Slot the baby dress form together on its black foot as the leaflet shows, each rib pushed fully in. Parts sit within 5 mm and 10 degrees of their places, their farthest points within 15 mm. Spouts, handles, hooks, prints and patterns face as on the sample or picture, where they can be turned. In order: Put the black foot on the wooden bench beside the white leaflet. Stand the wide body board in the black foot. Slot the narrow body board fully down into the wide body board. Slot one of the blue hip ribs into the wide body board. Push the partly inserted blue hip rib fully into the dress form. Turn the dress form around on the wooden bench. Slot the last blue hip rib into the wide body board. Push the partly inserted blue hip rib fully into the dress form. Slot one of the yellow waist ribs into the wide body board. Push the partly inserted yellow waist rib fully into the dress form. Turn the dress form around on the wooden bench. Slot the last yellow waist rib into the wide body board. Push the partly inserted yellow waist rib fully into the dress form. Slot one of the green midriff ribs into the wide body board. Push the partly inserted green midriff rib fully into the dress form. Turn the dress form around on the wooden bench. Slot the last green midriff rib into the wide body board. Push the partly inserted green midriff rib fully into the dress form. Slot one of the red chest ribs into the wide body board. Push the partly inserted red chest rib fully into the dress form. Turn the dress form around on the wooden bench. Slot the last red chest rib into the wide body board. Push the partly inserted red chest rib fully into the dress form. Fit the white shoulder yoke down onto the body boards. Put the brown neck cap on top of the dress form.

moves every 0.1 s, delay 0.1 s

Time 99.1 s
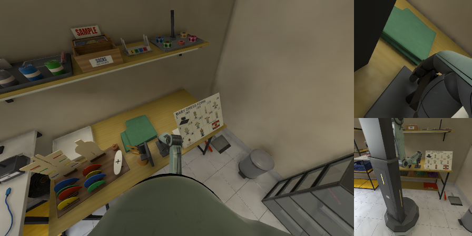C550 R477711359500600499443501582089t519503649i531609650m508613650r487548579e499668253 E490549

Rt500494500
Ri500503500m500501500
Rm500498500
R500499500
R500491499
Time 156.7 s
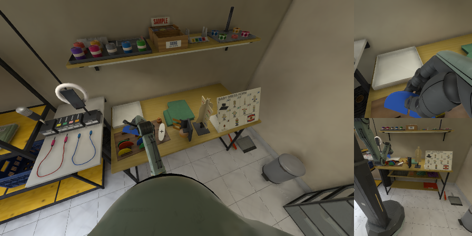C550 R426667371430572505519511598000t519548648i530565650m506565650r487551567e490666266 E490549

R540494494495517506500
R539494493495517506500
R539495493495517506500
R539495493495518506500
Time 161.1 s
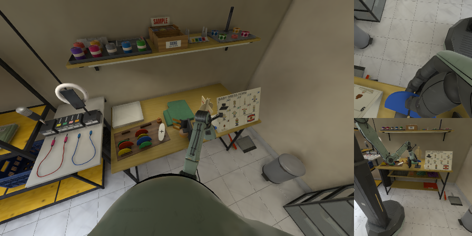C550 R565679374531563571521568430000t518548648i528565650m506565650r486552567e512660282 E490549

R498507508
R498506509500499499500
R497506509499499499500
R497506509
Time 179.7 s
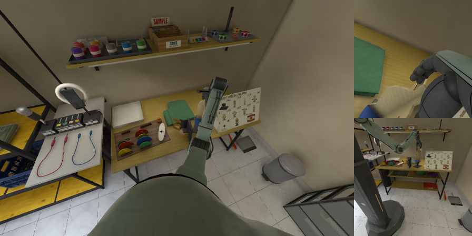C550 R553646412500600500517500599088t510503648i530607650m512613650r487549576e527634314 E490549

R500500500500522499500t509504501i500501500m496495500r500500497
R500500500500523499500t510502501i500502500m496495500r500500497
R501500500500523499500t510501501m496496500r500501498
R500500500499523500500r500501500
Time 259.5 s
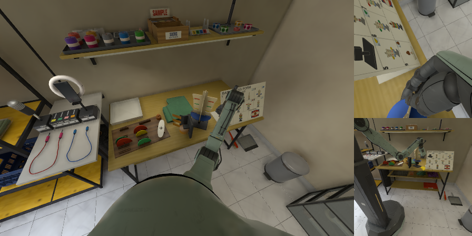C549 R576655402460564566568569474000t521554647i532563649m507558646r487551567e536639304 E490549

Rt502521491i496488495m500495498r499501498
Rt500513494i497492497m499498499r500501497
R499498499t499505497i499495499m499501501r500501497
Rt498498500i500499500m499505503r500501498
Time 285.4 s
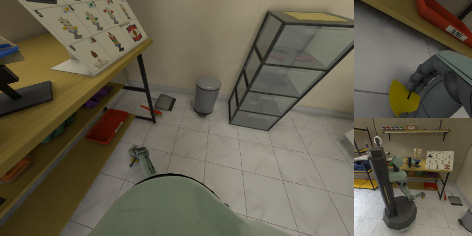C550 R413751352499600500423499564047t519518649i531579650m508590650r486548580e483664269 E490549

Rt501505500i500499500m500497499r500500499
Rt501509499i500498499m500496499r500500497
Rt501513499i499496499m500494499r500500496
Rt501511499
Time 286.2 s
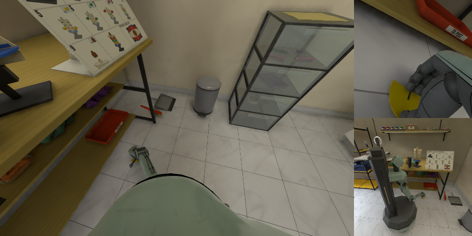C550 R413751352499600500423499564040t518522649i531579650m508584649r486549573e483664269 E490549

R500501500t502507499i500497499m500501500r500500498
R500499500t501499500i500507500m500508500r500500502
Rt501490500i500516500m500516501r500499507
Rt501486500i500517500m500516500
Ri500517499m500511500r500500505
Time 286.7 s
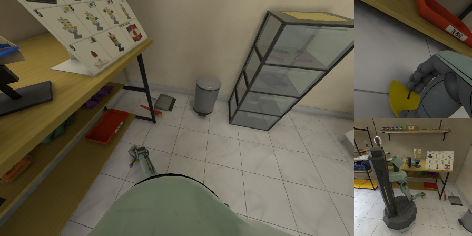C550 R413751352499600500423499564055t519518649i531590650m508596650r486548576e483664268 E490549

R500499501i500510500
Ri500505500
hold
R500499500
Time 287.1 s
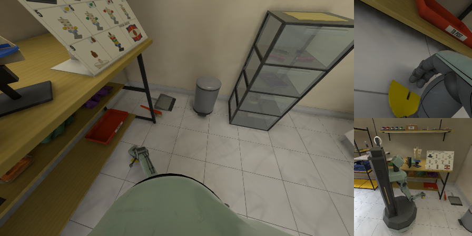C550 R413750352499600500423499564074t520510648i531603650m508603649r486548580e483664268 E490549

R500495500e500495499
R500488500e500488499
R499482500e500482500
R500483500e500482500
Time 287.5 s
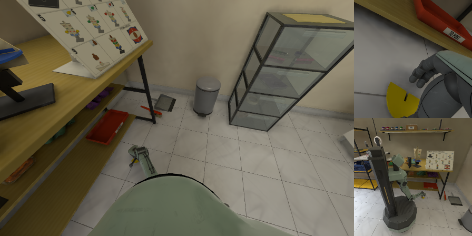C550 R413750352499600500423499564074t520509648i531603650m508603649r486548580e483664268 E490549

R500489500e500488500
hold
hold
hold
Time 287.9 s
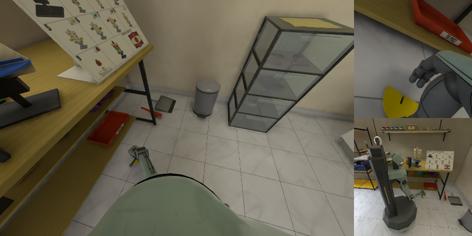C550 R413750352499600500423499564074t520509648i531603650m508603649r486548580e483664268 E490549

R500500500
hold
R501503499500499500500
R502509499501498500500
R502514498501498500500
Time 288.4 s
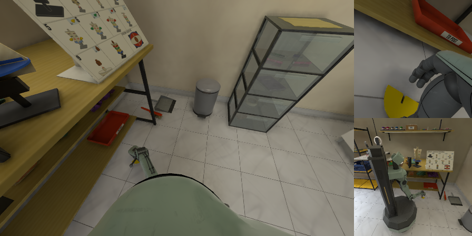C550 R413752352499600501422499563074t520509648i531603650m508603649r486548580e483664269 E490549

R502516498500498500500
R502515499500498500500
R501513499
R500509500
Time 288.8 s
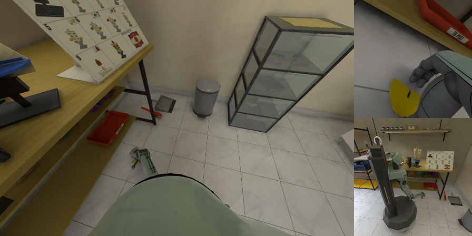C550 R414759352499600501421499561074t520509648i531603650m508603649r486548580e482663271 E490549

R500504500
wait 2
Rt499506501i500497500m500497501
Rt499508501i500493500m500495501
Rt499507500i500495500m500495500
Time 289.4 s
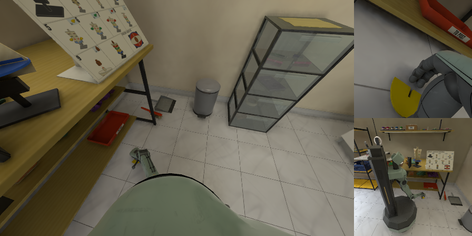C549 R414759352499600501421499561075t520508649i531601650m508602650r486548580e481663272 E490549

Rt499508500i500495500m500495500
Rt499510500i500496500m500495500
Rt499505500m500495500
hold
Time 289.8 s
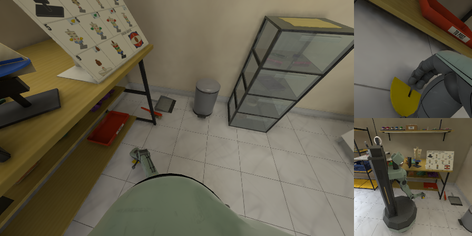C549 R414759352500600501421499561067t520510649i531595650m508599650r486548580e481663272 E490549

Rt500505500m500495500
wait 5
Rt499503500i500498500
Rt500507500i500496500m500496499r500500498
Rt500511499i500495499m500494498r500500496
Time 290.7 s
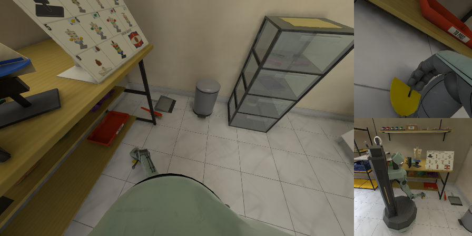C549 R414759352500600501421499561064t520510649i531592650m508594650r486548579e481663272 E490549

Rt500513499
Rm500497499r500500496
Rt500513499r500500497
Rr500500497
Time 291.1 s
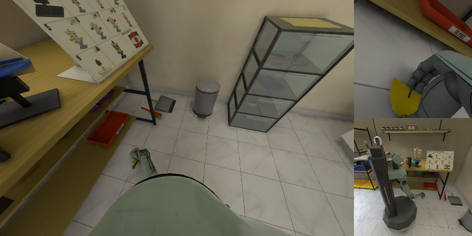C549 R414759352500600500421500561055t520514648i531589649m508589648r486549574e481663272 E490549

Rt500507500i500497500m500498501r500501497
R499502499t500505500i500498500m500500501r500500498
R499499499t500501500i500504501m500505501r500500502
R500494499t500498501i500511501m500511501r500499507
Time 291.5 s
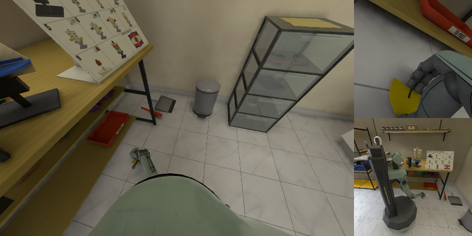C550 R414759352500600501421499561053t519517648i531589650m508590649r486549572e481663272 E490549

R500488499t500495500i500512500m500511500
R500488500i500508500m500507500r500500505
hold
R500499500t500499500
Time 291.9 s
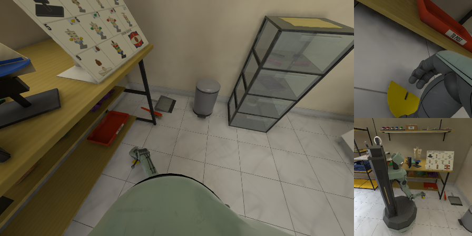C550 R414755352499600501421499561069t519512648i531600650m508600650r486548579e483664269 E490549

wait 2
Rt500499500i499501500m500499500
Rt500494501i497507501m499488497
Rt500486501i493514501m498465477
Rt500482500i491520499m499457455
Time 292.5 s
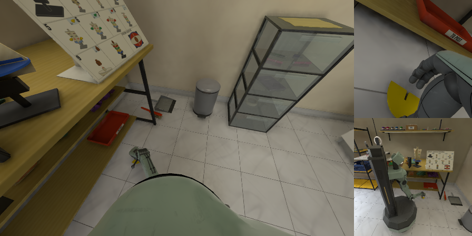C550 R414755352499600501421499561072t519508649i529605651m508593648r486548579e483664269 E490549

Rt501482498i493513498m501468451
Rt500489498i495509497
Rm501496487
Rm500499493
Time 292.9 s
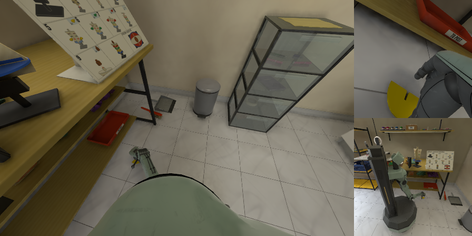C550 R414755352499600501421499561081t519488648i520623649m508553596r486548579e483664269 E490549

Ri500501500m500500495
hold
hold
Rt500503501i500496501
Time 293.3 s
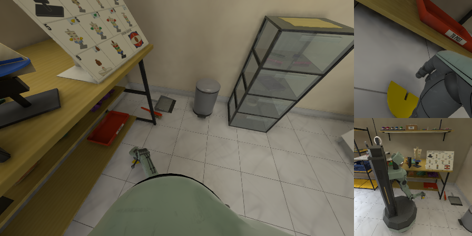C550 R414755352499600501421499561082t519487647i520625648m508552590r486548579e483664269 E490549

Rt501508501i500491501
Rt500511501i500489501
Rt500512500i500489500
Rt500511500i500490500
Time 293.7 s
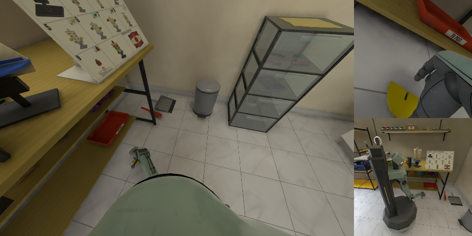C550 R414755352499600501421499561065t520499649i520613650m508552590r486548579e483664269 E490549

Rt500511500i500490500
hold
Rt500505500i500493497
Rt500504498
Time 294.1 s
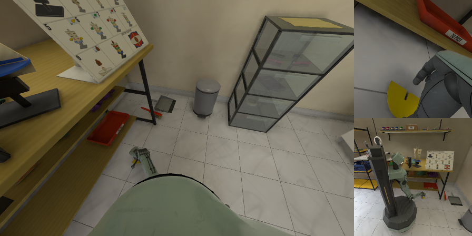C550 R414755352499600501421499561049t520509649i520602649m508552590r486548579e483664269 E490549

Ri500498500
Rt500505500i500495499m500500498r500500499
Rt500499500i500500499m500500499r500500501
Rt500501499i500501500
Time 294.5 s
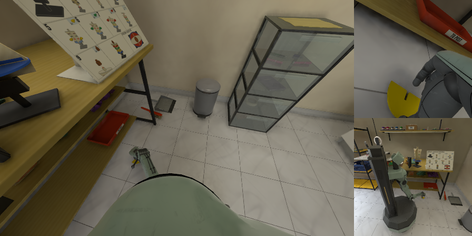C550 R414755352499600501421499561042t520513648i520596647m508552589r486548579e483664269 E490549

Rt500499498i500503500m500500501r500500501
Rt499500499
Rt500499499
R500503500500499500500t500502496i500498495
R500508500499498499500t501503500i500498500r500500499
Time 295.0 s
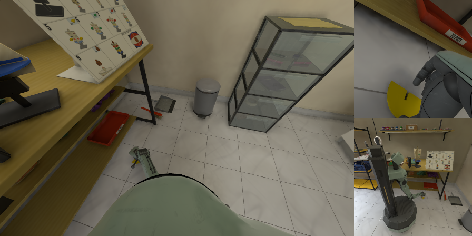C550 R414755352499600501421499561044t520513646i520599647m508552590r486548580e482664270 E490549

R500508500t501509501i501490497m500500497r500500497
R500503501t500501497i500500498m501500500r500500499
Rt500504497i500497499m500500499
Rt500507496i500495500m500500497r500501497
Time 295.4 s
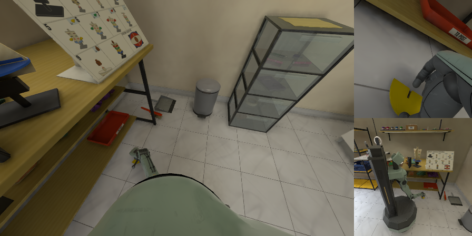C550 R414757352500600500420500559035t521518644i520594643m508552589r486548578e481663271 E490549

Rt499497498i499502499m500500501r500500501
Rt498495498m500500502
Rt498493500i499507500
Rt500497503i500504503
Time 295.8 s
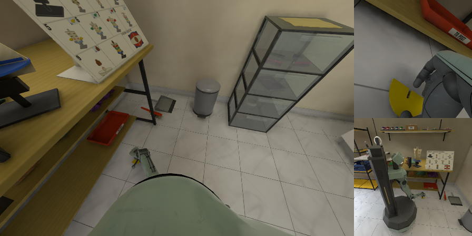C550 R414757352500600500420500559038t519517641i519595642m508552589r487548579e481663271 E490549

Rt501499503
Rt500500502
Rt501500500
Rt500499500
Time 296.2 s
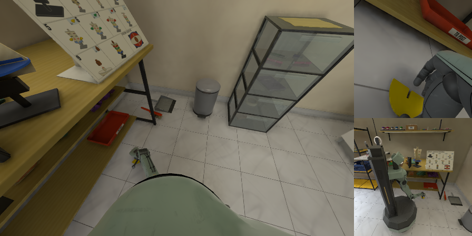C550 R414757352500600500420500559041t519515644i519598645m508552590r487548580e481663271 E490549

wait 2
R500502500
R500504499
R500503499
R499502499
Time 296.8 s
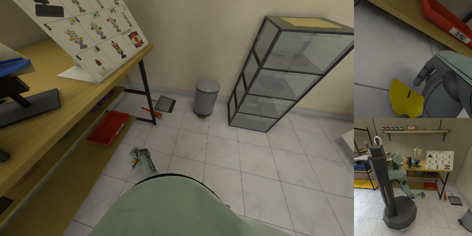C550 R414758351500600500420500559042t519514644i519598645m508552590r487548580e481663272 E490549

hold
R500500500
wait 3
R500501500
R500503500501500501500
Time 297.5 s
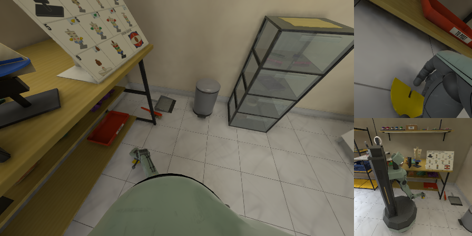C550 R414759351500600500420500559042t519514644i519598645m508552590r487548580e481663272 E490549

R500504500
R501503500
R500501500t499500501
hold
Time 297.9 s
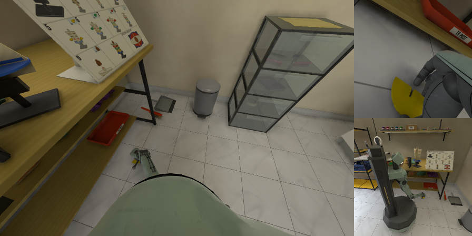C550 R414760352499600501420499560042t519514644i519598645m508552590r487548580e481663272 E490549

R500502499500499501500t498500501
Rt497500500
hold
Rt500501497i500499497
Rt501505491i501496492
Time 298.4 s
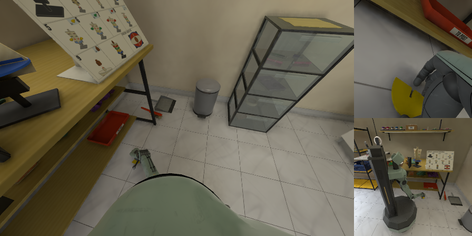C549 R414760351499600501419499559042t519514644i519598645m508552590r487548580e481663272 E490549

Rt502505491i501496492
Rt502505492i501496492
Rt502505492i502496492
Rt501505494i501496494
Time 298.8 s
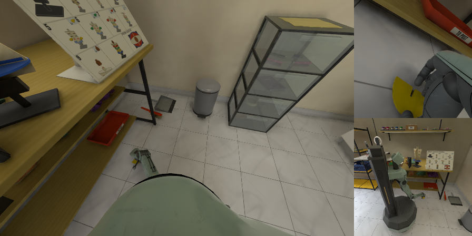C550 R414760351499600501419498559033t521520634i521592635m508552590r487548580e481663272 E490549

Rt501504496i501496497
Rt500503498i500496499
Ri500496500
Rt500502500i500495500
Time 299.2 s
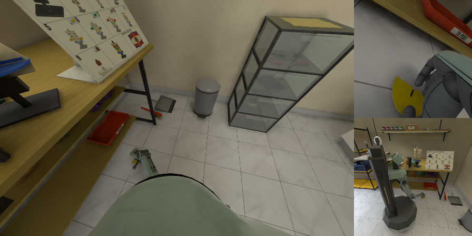C550 R414760351498600501419498559025t522525629i522586630m508552590r487548580e481663272 E490549

Rt501502500i501495500
Rt501505500i501495500
Ri500495500
Rt500504500i501495500
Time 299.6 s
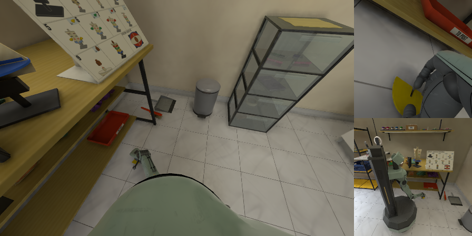C550 R414760351498600501419498559019t522528629i523581631m508552590r487548580e481663272 E490549

Rt500503500i501495500
Rt500503500i501495500
Rt499503500i500495500
Rt499503500i500495500
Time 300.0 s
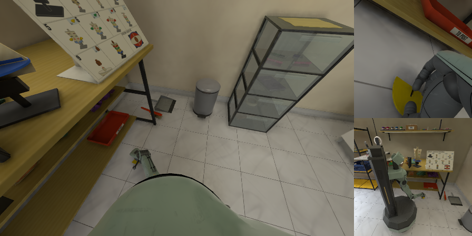C550 R414760351498600501419498559012t523533629i524575631m508552590r487548580e481663272 E490549

Rt500504500i501495500
Rt500504500i500495500
Rt500504500i500495500
Rt500504500i500495500
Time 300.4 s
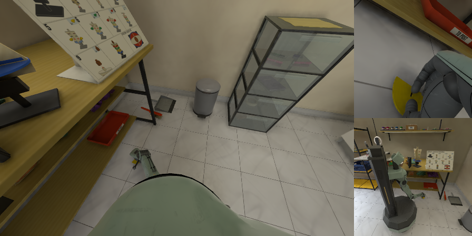C550 R414760351498600501419498559004t522537629i524569631m508552590r487548580e481663272 E490549

Ri501495500
Rt500504500i501496500
Rt500505500
Rt500505500
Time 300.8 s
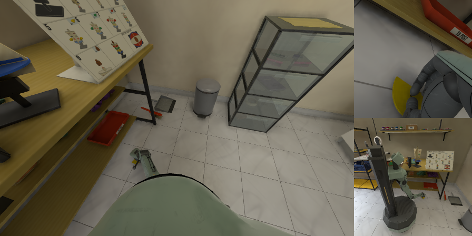C550 R414760351498600501419498559000t522541629i525563631m508552590r487548580e481663272 E490549

Rt500505500
R500501500t500505500
Rt500505500
Rt500501499i500498499
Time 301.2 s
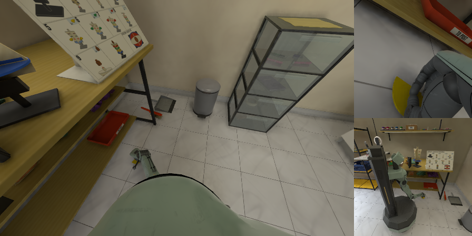C550 R414761351499600501419498559000t522547629i525563631m508552590r487548580e481663272 E490549

Rt500502498i500497498m500500497r500500498
Rm500499496r500500496
hold
Rt501502499m500500496r500500497
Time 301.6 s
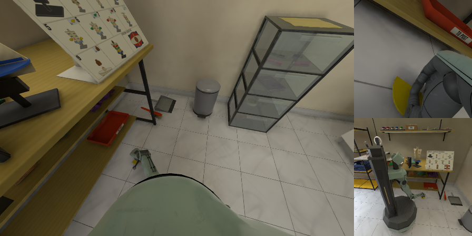C550 R414761351498600501419498559000t522547629i525563631m508552586r487548576e481663272 E490549

Rr500501497
R500499500r500501498
R500495500t500495501i499505501m500500501r500501500
R500492500t500487501i498518502m500500503r500499504
